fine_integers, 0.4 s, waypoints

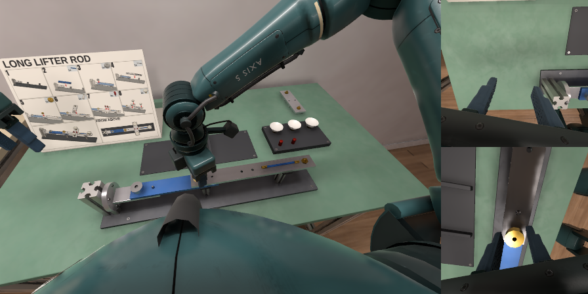R 332 5 113, 0 0 -100, -92 -39 0, 37. L 416 368 207, 0 0 -100, -24 -97 0, 57. Base. Head -10 50. Camera 105 -13 485, 63 -11 -77, -17 -98 0
33151,490,11264,26130,-17343,8,3708,41605,36787,20651,-31148,3866,-65,5678,0,0,0,-1734,8728

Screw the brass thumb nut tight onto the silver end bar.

33124,500,11118,30106,-8774,36,3707,41616,36807,20650,-31148,3866,-63,5678,-16,2,0,-1735,8724
